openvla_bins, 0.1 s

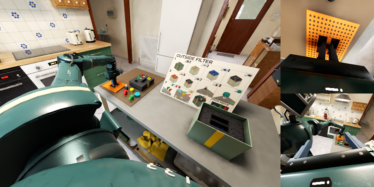R 309 10 39, -89 -23 40, 40 -81 43, 110. L -214 -75 783, 0 78 63, -56 52 -64, 11. Base. Head 48 39. Camera 455, 0 -78 -63

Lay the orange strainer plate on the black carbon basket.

128 128 128 128 128 128 255 128 121 123 128 128 128 0 128 128 128 128 128
